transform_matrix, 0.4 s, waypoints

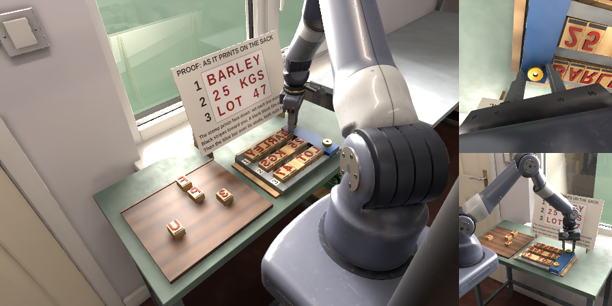R 487 -302 52, 1 0 -100, -47 88 -1, 40. Base. Camera -56 364 621, 63 -46 -63, -64 -77 -8
matrix: -0.884 -0.467 0.011 0.487 -0.467 0.884 -0.002 -0.302 -0.009 -0.007 -1.000 0.052; gripper: 0.040
base: 0.000 0.000 0.000

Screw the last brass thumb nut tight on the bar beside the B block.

matrix: -0.884 -0.467 0.000 0.482 -0.467 0.884 -0.009 -0.290 0.004 -0.008 -1.000 0.098; gripper: 0.080
